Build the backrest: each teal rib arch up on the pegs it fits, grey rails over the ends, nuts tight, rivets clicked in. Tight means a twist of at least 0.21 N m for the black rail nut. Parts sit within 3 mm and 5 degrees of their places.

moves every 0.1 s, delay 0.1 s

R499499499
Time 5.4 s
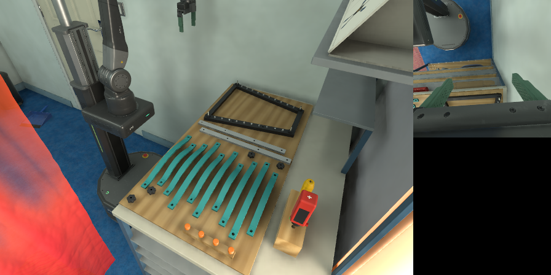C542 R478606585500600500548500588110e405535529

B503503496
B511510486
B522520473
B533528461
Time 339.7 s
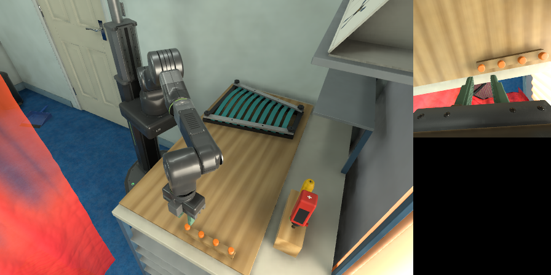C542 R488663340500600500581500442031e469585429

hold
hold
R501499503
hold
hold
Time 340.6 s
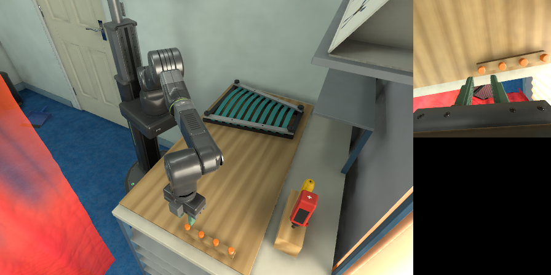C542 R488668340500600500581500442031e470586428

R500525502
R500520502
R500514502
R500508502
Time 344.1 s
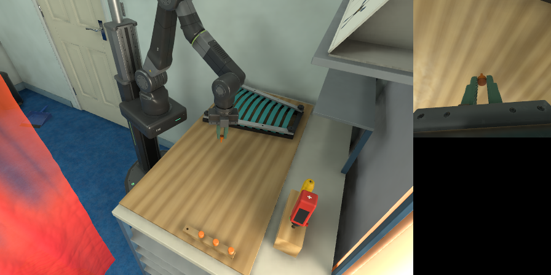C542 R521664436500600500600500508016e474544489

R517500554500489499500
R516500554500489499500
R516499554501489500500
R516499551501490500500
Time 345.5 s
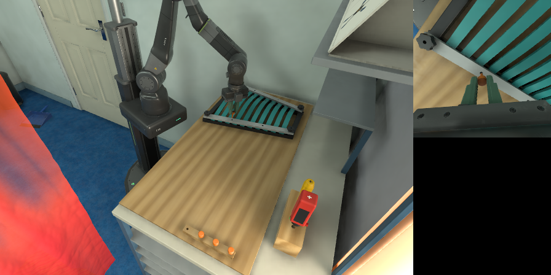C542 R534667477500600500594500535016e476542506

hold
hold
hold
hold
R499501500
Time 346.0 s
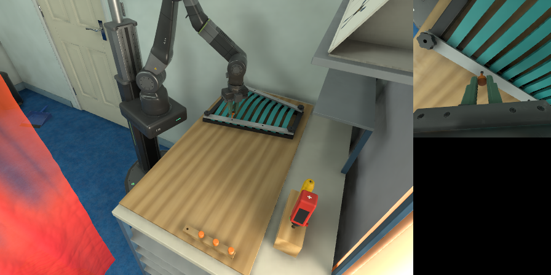C542 R534667476500600500594500535016e476542506

R499503500
R499505500
R499505500
R499505500
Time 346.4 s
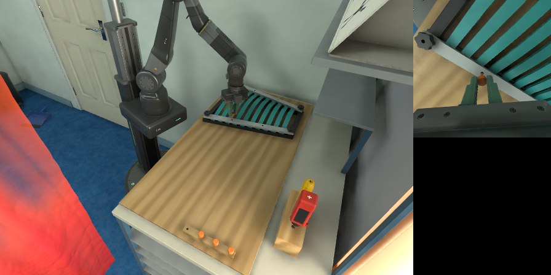C542 R534669476500600500594500535016e478542505

R499505500
R499505500
R499505500
R499505500
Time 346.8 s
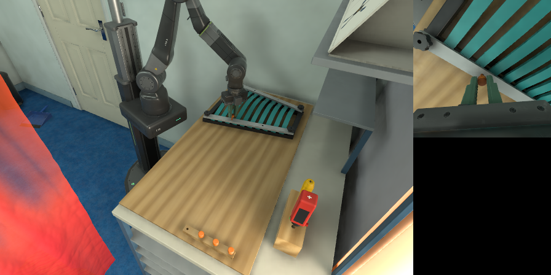C542 R534671476500600500594500535016e479543505

R499505500
R499505500
R499505500
R499505500
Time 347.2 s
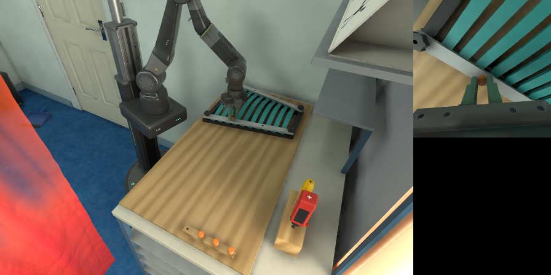C542 R534674476500600500594500535016e481544504

R499505500
R499505500
R499506500
hold
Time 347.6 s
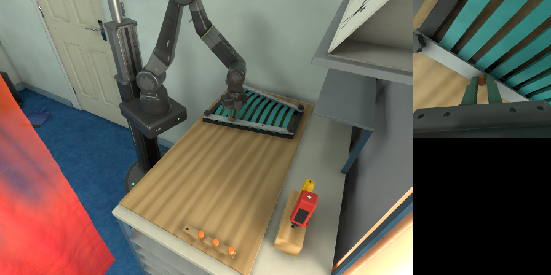C542 R534675476500600500594500535016e483545504

hold
hold
R499500500
R499499500
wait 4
R498498499500499500515
R499498499500499500512
hold
hold
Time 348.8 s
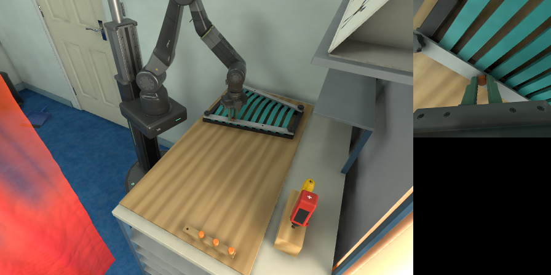C542 R534675476500600500593500536016e483545504

R498499500
hold
R499492500
R499479498500501500500
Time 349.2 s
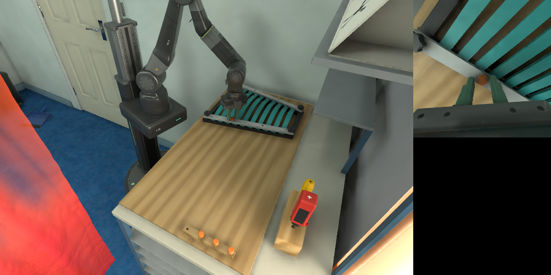C542 R534675476500600500593500536028e482544504

R495475486500503500500
R491483466499507500500
R488493451499510500500
R487497446499510499500
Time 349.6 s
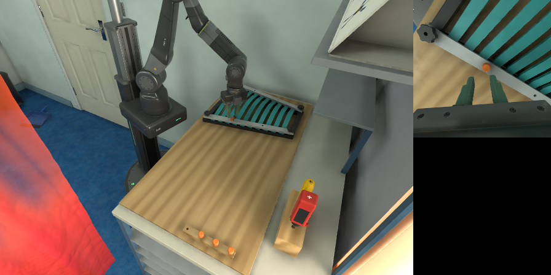C542 R532667467500600499596500529028e477543500

R486497445498510499503
R486498446498510500500
R486498446498511500500
R487498445498511500500
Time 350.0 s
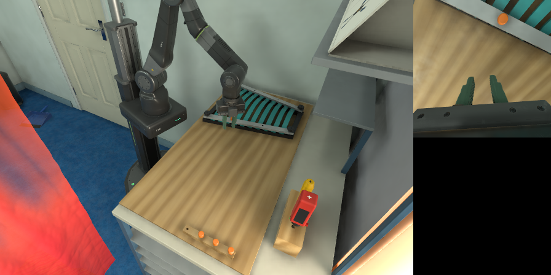C542 R526666443501600498599500514031e477545490

R487498446498510500500
R487498446498510500500
R486497446498510500500
R486497447498510500500
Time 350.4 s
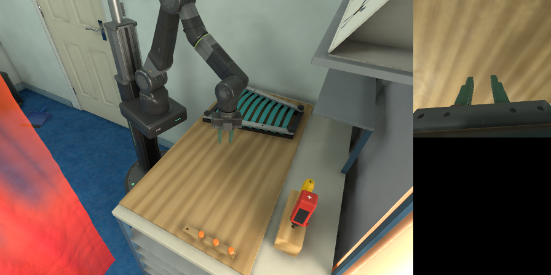C542 R520665420500600496600499499031e477549478

R486498447498510501500
R487498447498510501500
R487498447498510500500
R486497447498510500500
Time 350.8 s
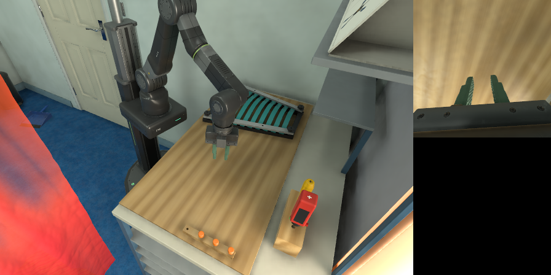C542 R515665396499600494599500484031e478555465

R486497447498510500500
R487498447498510500500
R487498447498511500500
R487498447498511501500
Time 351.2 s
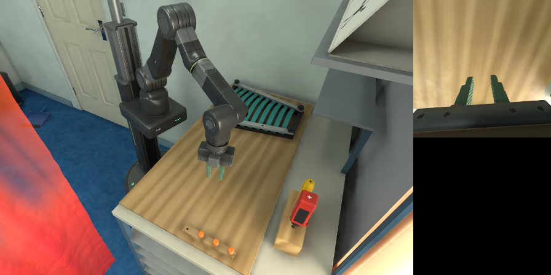C542 R509664373498600492595500469031e477564452

R487497447498510501500
R487497447498510501500
R487498449498509500500
R488498453498509500500
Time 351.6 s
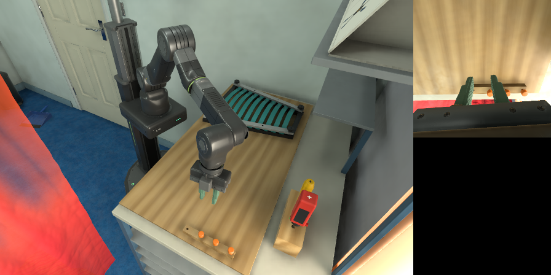C542 R503663350495599491589500455031e477578437

R490498462499508500500
R493498473499505500500
R496499485499503500500
R498498495
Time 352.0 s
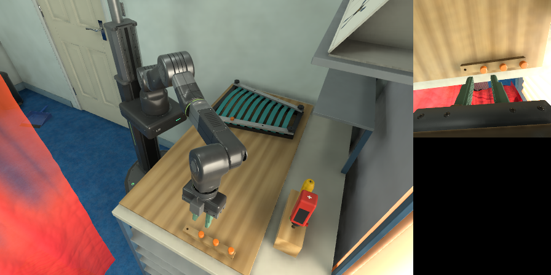C542 R499663335494599491584500446031e477591429

hold
hold
hold
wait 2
R501499503
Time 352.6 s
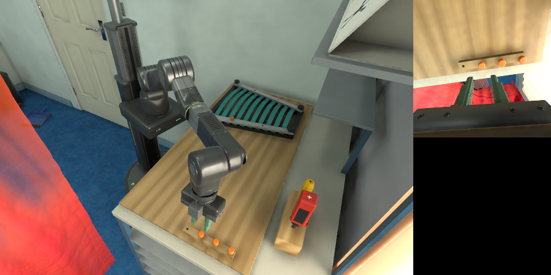C542 R499663334494599490584500446031e477591428

hold
hold
hold
R500511501
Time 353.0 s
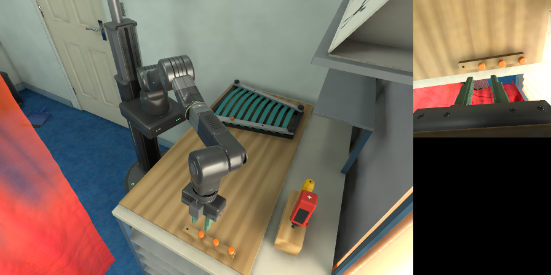C542 R499663334494599490584500446031e477591429

R500523501
R500529501
R500526501
R500520502
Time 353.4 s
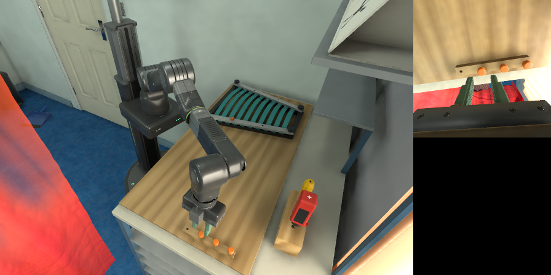C542 R499672334494599490584500445031e478594427

R500515502
R500508502
hold
hold
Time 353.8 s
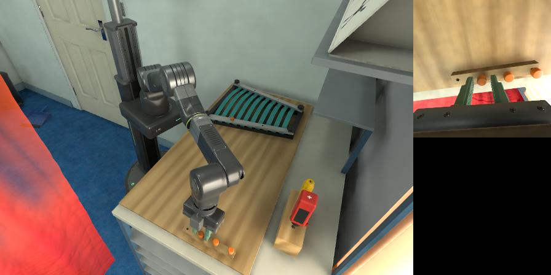C542 R499678334494599490584500446031e478596427

R500499501500500500469
R500499501
hold
hold
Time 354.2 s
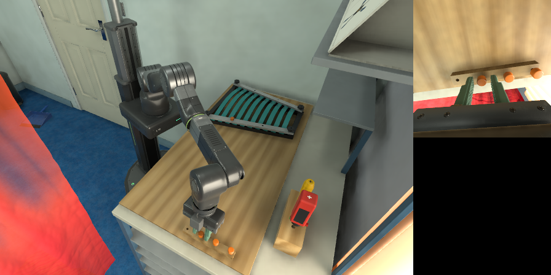C542 R499678334494599490584500446025e478596426

hold
hold
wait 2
R500485501
R501471504
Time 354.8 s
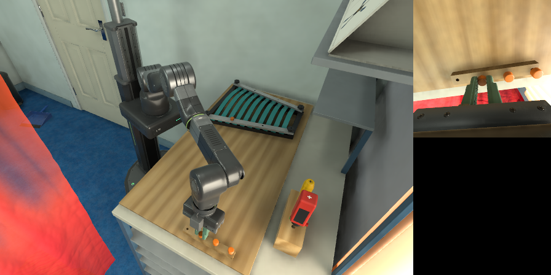C542 R499678334494599491584500446016e478595427

R508465516500497500500
R515469530500494500500
R522480541500492500500
R525492547500491500500
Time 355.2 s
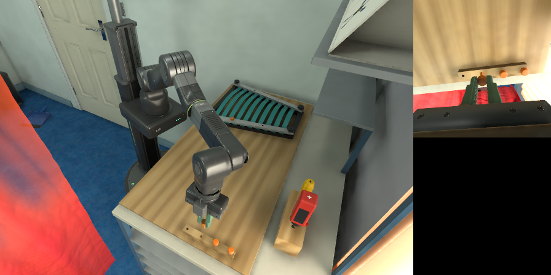C542 R504664342495599490587500451016e479582436

R526499550500491500500
R526499550500491500500
R525499551501490500500
R525499550501490500500
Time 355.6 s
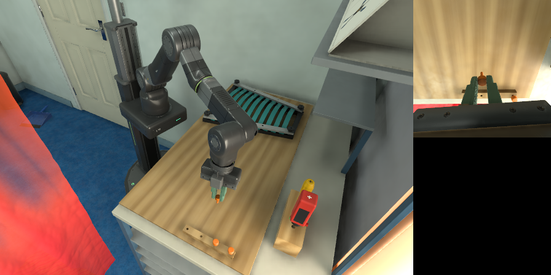C542 R515664363496599489593500463016e483569450

R525499550500490500500
R526499550500490500500
R526499550500491500500
R525499550500491500500
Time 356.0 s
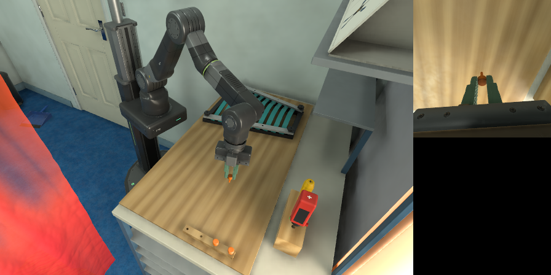C542 R526664384497599488597500477016e486561462

R525499550501490500500
R525499550501490500500
R526499549500490500500
R525499550500490500500
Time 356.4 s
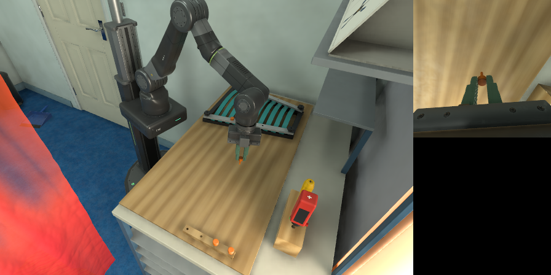C542 R538664405499599488600500491016e489556474

R525499550501491500500
R525500549501491500500
R525500549500490499500
R525499550500490499500
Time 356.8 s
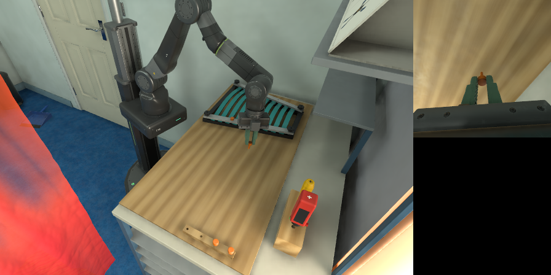C542 R549664426500599488600501506016e491554485

R525499550501490500500
R525500549501490500500
R525499549500491500500
R524499549500491499500
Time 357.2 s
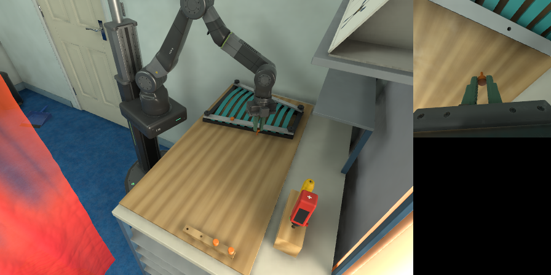C542 R561664448502599488598501521016e495553495

R525499549500490499500
R525499549501490500500
R525499549501490500500
R524500549500490500500
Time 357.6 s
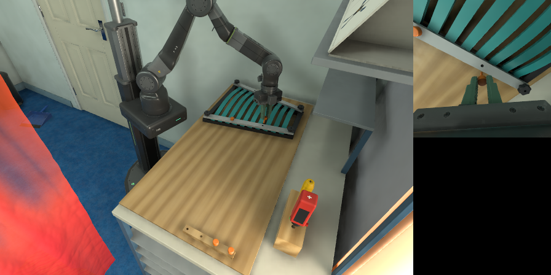C542 R572664469504599489594501534016e499555505

R524499550500490499500
R524499550501491499500
R524499549501491500500
R525499548500490500500
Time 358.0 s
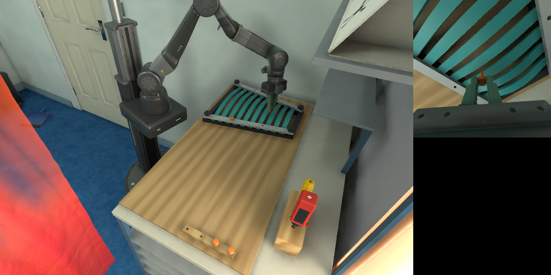C542 R584664490505599489588500547016e504558515

R525499549500490500500
R524499549500490499500
R522499545501491499500
R519500539501492500500
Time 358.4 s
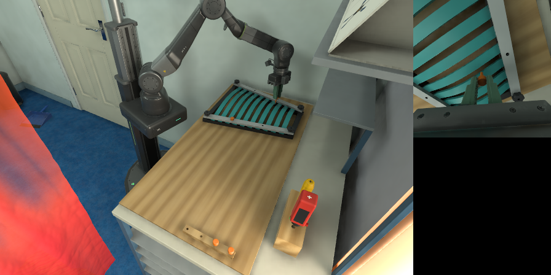C542 R595664511507599490580501560016e510563524

R513504527500495500500
R506507514500497499500
R502504505
hold
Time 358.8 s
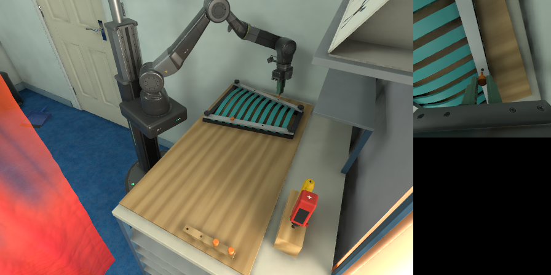C542 R600666521508599491576500565016e512567528

R499500500
hold
hold
hold
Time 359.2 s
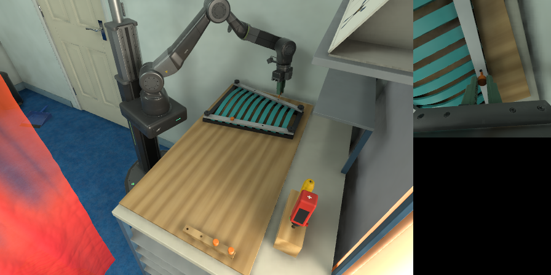C542 R600667521508599491576500565016e513567528

R498498499
R497498498
R497499498
hold
hold
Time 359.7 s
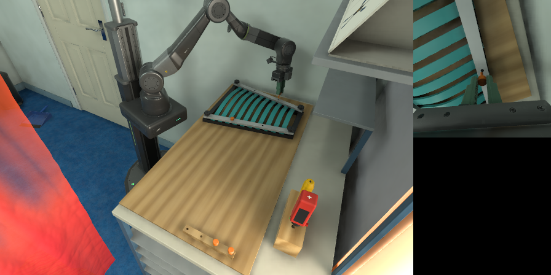C542 R600666520508599491576500565016e512566528

hold
R499501500
R499503500
R499504500
R499504500
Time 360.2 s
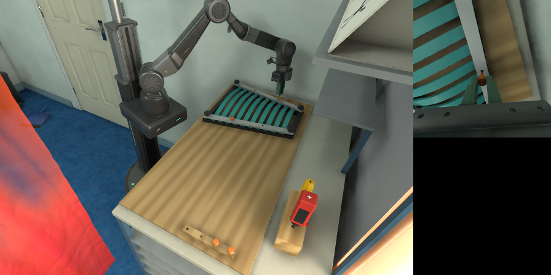C542 R600668520508599491576500565016e513567528

R499505500
R499505500
R499505500
R499504500
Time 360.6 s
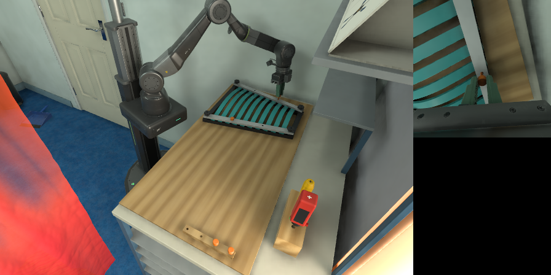C542 R600670520508599491576500565016e514568528

R498504500
R498504500
R499505500
R499505500
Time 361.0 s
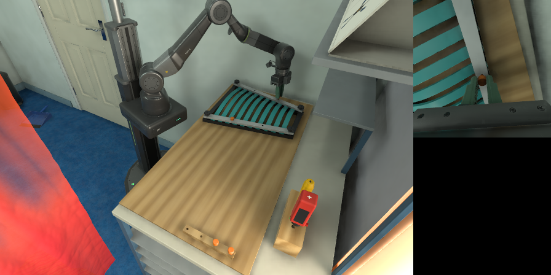C542 R600673520508599491576500565016e514569528

R499505500
R499504500
R499504500
R499504500
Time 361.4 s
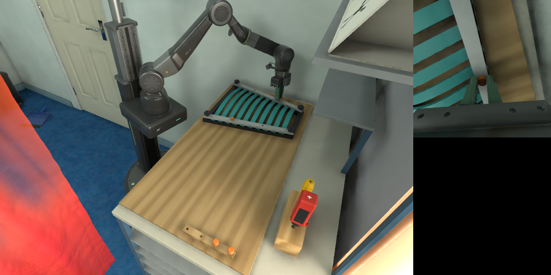C542 R600675520508599491576500565016e515570528

R498503500
hold
hold
R499501500
R499500500
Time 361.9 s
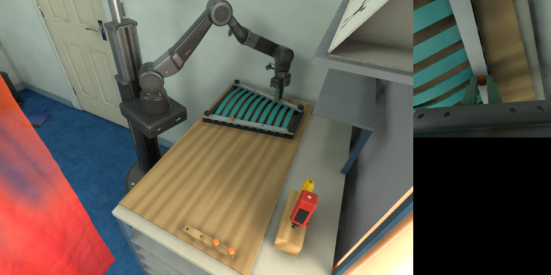C542 R600675520508599491576500565016e515570528

R499499500
R499498500
hold
hold
hold
R499498500500500500514
R498498500500500500513
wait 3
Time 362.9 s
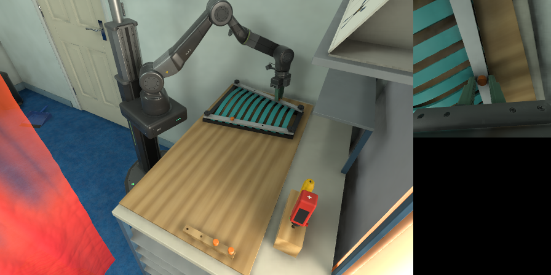C542 R600675520508599491576500565029e515570528

R499499500
R499492499
R498479497
R492475484500501500500
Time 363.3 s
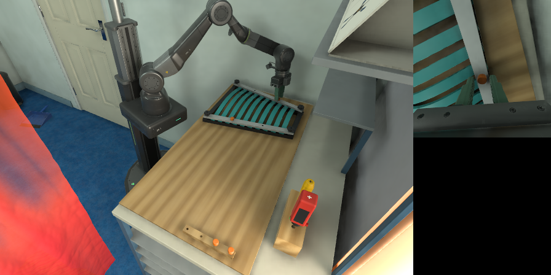C542 R600671520508599491576500565029e514568528

R485483465499503499500
R480493451499505499500
R479496447498505499500
R478497446498505499503
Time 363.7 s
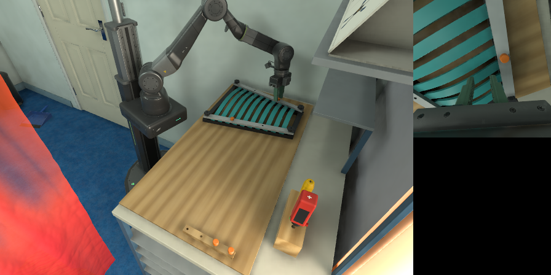C542 R593667502509599489579500561029e508562519

R478498447498505499500
R478498446498505499500
R478498447498505499500
R479497447498505499500
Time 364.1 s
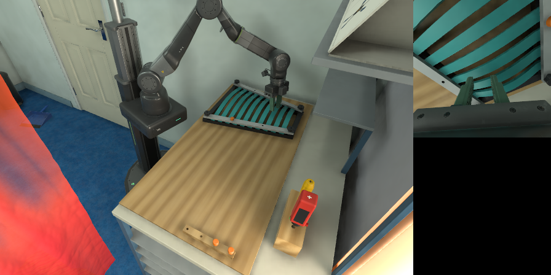C542 R584666479509599486584500555032e504558509

R478497447498505499500
R478498446498505499500
R478498446498504499500
R479498447498504499500
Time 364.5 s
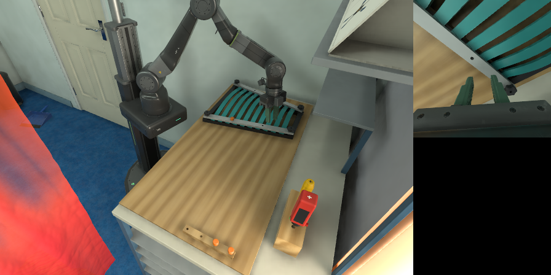C542 R574666456510598483587500549032e500556499

R478497447498505499500
R478497447498505499500
R478498447498505499500
R478498447498505499500
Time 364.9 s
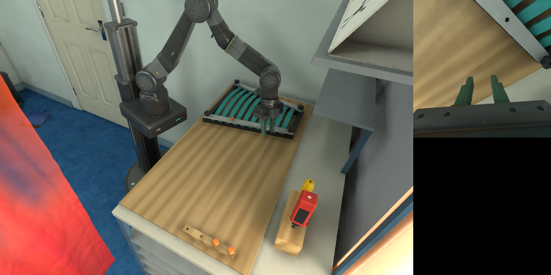C542 R565665433510598480590500543032e497556488

R478497447498505499500
R479497447498505499500
R478498447498505500500
R478498446497505500500
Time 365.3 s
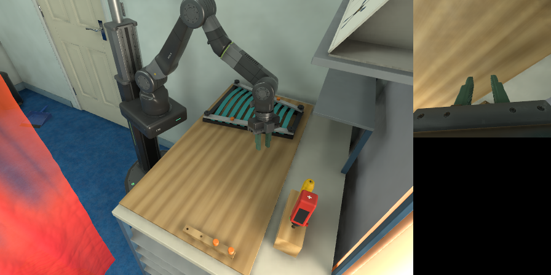C542 R556664410509597478593500536032e494559478

R478498447497505499500
R479498447498505499500
R479498447498505500500
R478498447498505500500
